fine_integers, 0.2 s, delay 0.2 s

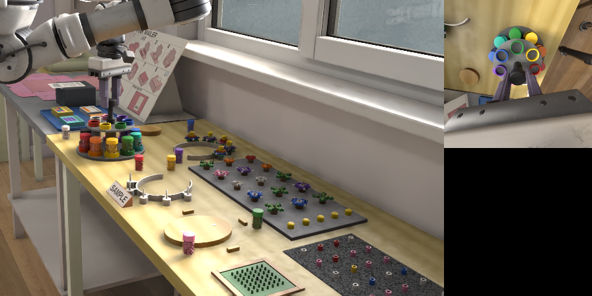R 475 276 136, -1 0 -100, -80 -60 1, 30. Base. Camera 255 -1178 488, 33 89 -31, 94 -33 5
47525,27613,13614,28111,-13983,-143,3027,0,0,0

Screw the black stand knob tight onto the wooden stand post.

47596,27617,13620,28130,-13946,-141,4027,-8,-2,0
